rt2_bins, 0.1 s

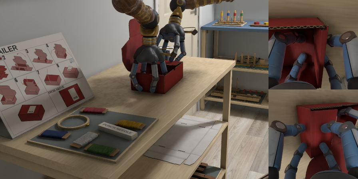R 573 -142 86, -4 54 -84, 66 64 38, 60, tips 0 -40 179, 40 0 179, 0 40 179, -40 0 178. L 560 77 23, 0 9 -100, -75 66 6, 60, tips 0 40 179, 40 0 179, 0 -40 179, -39 0 179. Base. Camera -83 1254 485, 49 -81 -33, -86 -51 -5

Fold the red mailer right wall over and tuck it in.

0 128 129 127 119 127 128 176 128 128 128 128 128 128 128 128 128 128 128 128 128 128 128 128 128 128 173 128 128 128 128 128 128 128 128 128 128 128 128 128 128 128
